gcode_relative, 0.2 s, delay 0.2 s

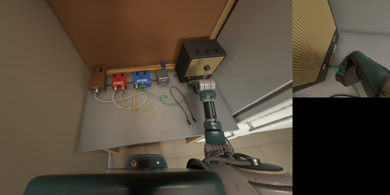R 589 -334 36, 57 40 -71, 10 -90 -43, 13, tips 15 27 124, 15 66 125, 6 44 73, -10 41 64, -22 39 58. Base. Head -1 59. Camera 120 -5 669, 51 -1 -86, -2 -100 0

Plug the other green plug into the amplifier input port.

G91 G1 X-1.1 Y0.2 Z0.2 A0.0 B0.0 C0.0 S7.0
M100 (thumb) 0.1 4.7 0.0
M100 (index) 0.1 -2.6 0.0
M100 (base) -0.4 -0.1 0.0
